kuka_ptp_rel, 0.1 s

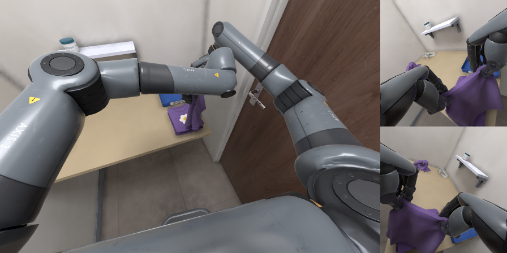R joints 65 47 -40 69 99 -80 -30, 674 -170 258, -17 9 -98, 46 89 0, 1, tips 17 40 122, 24 58 126, 6 57 126, -13 49 121. L joints 102 12 -87 81 75 -103 152, 571 -119 255, 16 -9 -98, -47 -88 0, 2, tips 18 -32 124, 24 -51 125, 6 -49 124, -13 -47 121. Torso joints 684. Base. Head -12 52. Camera 124 -16 631, 60 -13 -79, -21 -98 0

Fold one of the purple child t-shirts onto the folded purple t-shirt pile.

R: PTP_REL {A1 0.05, A2 -0.09, A3 -0.05, A4 -0.12, A5 -0.12, A6 0.14, A7 0.18}
R: GRIP(0.0)
L: PTP_REL {A1 -0.05, A2 0.12, A3 -0.08, A4 -0.04, A5 -0.15, A6 0.21, A7 -0.34}
L: GRIP(0.0)
